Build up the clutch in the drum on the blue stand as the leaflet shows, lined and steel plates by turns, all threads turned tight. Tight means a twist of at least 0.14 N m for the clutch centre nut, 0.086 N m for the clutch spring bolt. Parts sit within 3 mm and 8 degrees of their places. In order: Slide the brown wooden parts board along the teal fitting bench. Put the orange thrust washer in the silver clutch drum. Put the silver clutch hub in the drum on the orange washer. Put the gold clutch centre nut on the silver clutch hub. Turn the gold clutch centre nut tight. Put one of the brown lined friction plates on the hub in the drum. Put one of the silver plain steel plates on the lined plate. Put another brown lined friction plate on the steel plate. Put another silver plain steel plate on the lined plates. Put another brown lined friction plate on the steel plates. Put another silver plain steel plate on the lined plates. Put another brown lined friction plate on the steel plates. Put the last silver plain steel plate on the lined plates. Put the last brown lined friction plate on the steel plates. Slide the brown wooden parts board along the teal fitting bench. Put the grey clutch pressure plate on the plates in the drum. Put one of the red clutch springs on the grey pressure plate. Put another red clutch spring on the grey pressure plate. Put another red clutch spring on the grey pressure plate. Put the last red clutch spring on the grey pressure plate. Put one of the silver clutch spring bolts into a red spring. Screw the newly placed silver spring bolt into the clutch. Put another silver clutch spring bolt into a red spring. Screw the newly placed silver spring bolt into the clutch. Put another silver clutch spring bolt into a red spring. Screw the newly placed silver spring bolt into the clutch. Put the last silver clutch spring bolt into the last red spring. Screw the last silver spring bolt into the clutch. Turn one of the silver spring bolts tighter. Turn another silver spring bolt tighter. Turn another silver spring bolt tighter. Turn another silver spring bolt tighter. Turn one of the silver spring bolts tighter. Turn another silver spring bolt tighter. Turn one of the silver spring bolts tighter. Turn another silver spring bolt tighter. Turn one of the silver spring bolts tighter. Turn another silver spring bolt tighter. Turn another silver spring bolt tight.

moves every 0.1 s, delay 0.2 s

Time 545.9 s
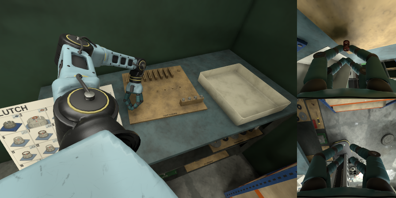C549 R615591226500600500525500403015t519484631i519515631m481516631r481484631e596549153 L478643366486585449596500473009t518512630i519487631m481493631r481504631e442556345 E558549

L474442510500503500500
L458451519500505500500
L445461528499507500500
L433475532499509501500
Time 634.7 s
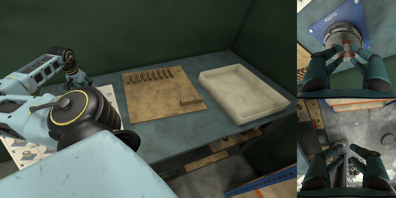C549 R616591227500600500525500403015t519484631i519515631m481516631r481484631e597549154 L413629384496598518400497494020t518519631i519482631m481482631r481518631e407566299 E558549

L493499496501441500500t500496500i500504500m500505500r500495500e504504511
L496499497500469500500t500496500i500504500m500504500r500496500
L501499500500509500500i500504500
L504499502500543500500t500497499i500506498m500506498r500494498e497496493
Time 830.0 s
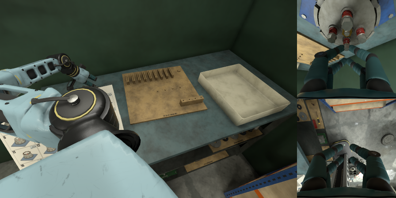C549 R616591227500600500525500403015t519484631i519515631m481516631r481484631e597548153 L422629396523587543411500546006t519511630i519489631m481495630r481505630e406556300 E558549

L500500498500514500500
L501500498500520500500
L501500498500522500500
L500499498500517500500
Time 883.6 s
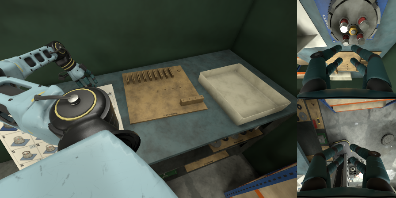C549 R616590227500600500525500403015t519484631i519515631m481516631r481484631e597548154 L426623385538592510473501596021t518518631i519481631m481482631r481518631e408554305 E558549

L495498509498463505500
L495500509499463504500
L494500509500462503500
L494501509501462502500e501485500
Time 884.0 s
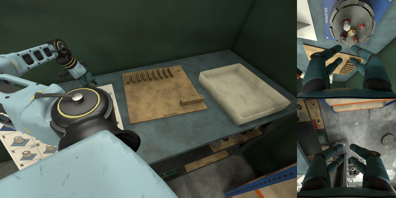C549 R616590227500600500525500403015t519484631i519515631m481516631r481484631e597548154 L424622388527594519439501579021t518518631i519481631m481482631r481518631e407549304 E558549

L495501509502462501500e501487499
L495501509503462501500
L495501510505463500500
L495501510506463499500
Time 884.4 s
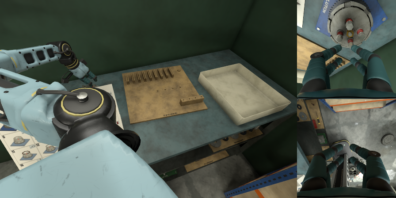C549 R616590227500600500525500403015t519484631i519515631m481516631r481484631e597548154 L422623392515595529413499548021t518518631i519481631m481482631r481518631e408544304 E558549

L495502509507463497500
L495504509508465496500e505486507
L497511506506473497500e504494508
L498517504505483498500
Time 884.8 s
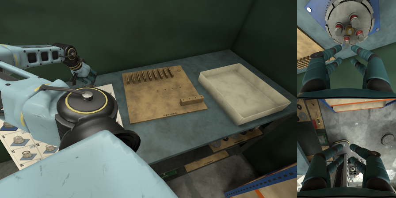C549 R616590227500600500525500403015t519484631i519515631m481516631r481484631e597548154 L420624395503592539401498511021t518518631i519481631m481482631r481518631e409539306 E558549

L499515501
hold
hold
hold
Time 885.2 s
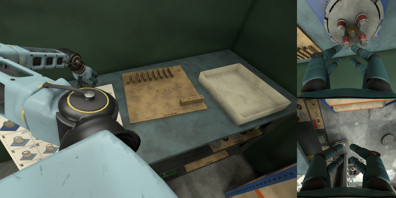C549 R616590227500600500525500403015t519484631i519515631m481516631r481484631e597548153 L420628396498591542400500496021t518518631i519481631m481482631r481518631e410539308 E558549

hold
L500500499500497500500t500495500i500504500m500505500r500496500
L499500499500494500500
L499500499500494500500t500495500i500504500m500505500r500496500
Lt500495500i500504500m500505500r500496500
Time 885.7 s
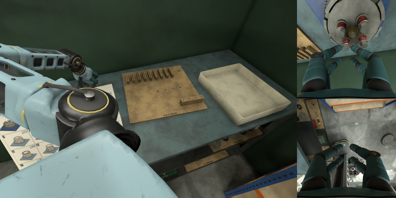C549 R616590227500600500525500403015t519484631i519515631m481516631r481484631e597548154 L420628396498590543400500495018t518516631i519482631m481483631r481517631e410539308 E558549

Lt500499500i500504500m500505500r500496500
Li500504500m500505500r500496500
Lt500501500i500499500m500505500r500496500
Li500499500m500505500r500496500
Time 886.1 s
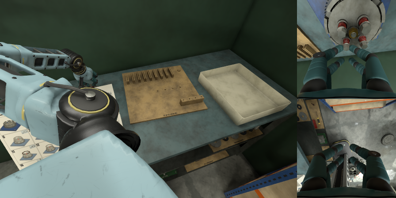C549 R616590227500600500525500403015t519484631i519515631m481516631r481484631e597548154 L420628396496591542400500490011t518513632i519486631m481489631r481512631e410538309 E558549

Lm500505500r500496500
Lr500496500
Lr500495500
Lt500493498i500509497m500509496r500492497
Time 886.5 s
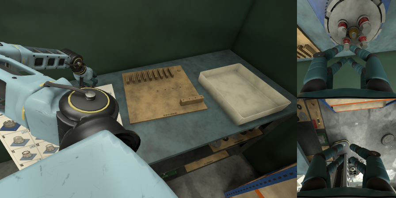C549 R616590227500600500525500403015t519484631i519515631m481516631r481484631e597548154 L420628396496591542400500490013t518514632i519485631m481494631r481508631e410538309 E558549

L500499499t500493497r500493496
Lt500493498i500510497r500493496
Lt500493497i500510496m500510495r500491495
Lt500492497i500511495m500511494r500490495
Lt500491497i500512495m500512494r500488495
Lt500491496i500513494m500514493r500487494
Lt500490496i500514494m500515493r500486493
L500499498500501500500t500489495i500516493m500516491r500485492
L501499498500505500500i500517493m500517491r500484492
L501499498500510500500
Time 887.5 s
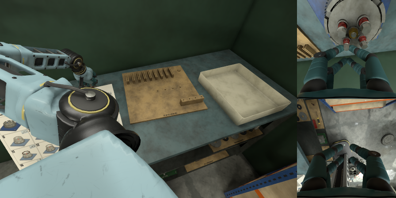C549 R616590227500600500525500403015t519484631i519515631m481516631r481484631e597548153 L420628396496591542400500490008t518512631i519488631m481496631r481507631e411538309 E558549

L501499499500515500500
L501499499500516500500
L501499499500513500500t500486494i500520490m500520488r500480489
Lt500489496i500517493m500517491r500484492
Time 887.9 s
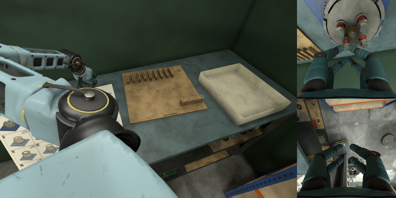C549 R616590227500600500525500403015t519484631i519515631m481516631r481484631e597548153 L420628396501591542400500503008t519511631i519488631m481496631r481507631e410540308 E558549

Lt500488495i500519491m500518490r500482491
Lt500486494i500522489m500522487r500479488
Lt500483492i500526486m500525484r500476485
Lt499482491i500528484m500526482r500474483
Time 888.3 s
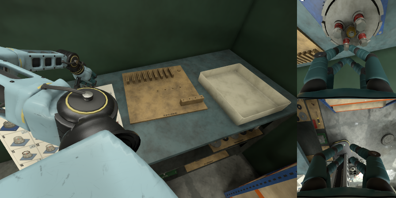C549 R616590227500600500525500403015t519484631i519515631m481516631r481484631e597548153 L420628396504591542400500510007t519511630i519488631m481496631r481506630e409541307 E558549

L500499498500501500500t499481491m500527482r500473483
L501499498500505500500t499481490i500530482m500528480r500472482
L501499498500511500500t499480490m500529480r500471481
L502499498500515500500t499480489i500532480m500530479r500470480
L502499498500516500500t499479489m500531478r500469479
L501499498500513500500t499478488i501534478m500532476r500469478
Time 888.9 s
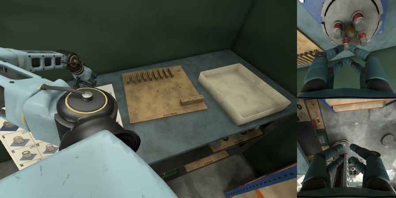C549 R616590227500600500525500403015t519484631i519515631m481516631r481484631e597548153 L421628396506591542401500516007t519511630i519488631m481496631r481506630e409542306 E558549

L501499498i501535477m500532475r500468477
hold
hold
hold
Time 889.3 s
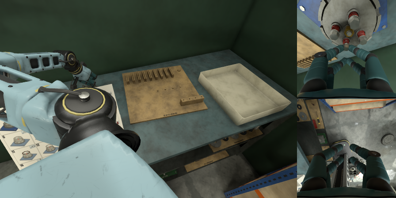C549 R616590227500600500525500403015t519484631i519515631m481516631r481484631e597548153 L421629396512591540404500528007t519511630i519488631m481496631r481506630e408545305 E558549

hold
L501499498500504500500
L501499498501507500500
L501499498501507500500
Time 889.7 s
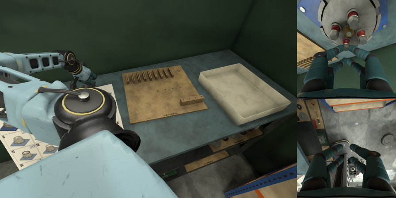C549 R616590227500600500525500403015t519484631i519515631m481516631r481484631e597548153 L421629396512591540404500529007t519511630i519488631m481496630r481506630e408545305 E558549

hold
L501499498500503500500
hold
hold
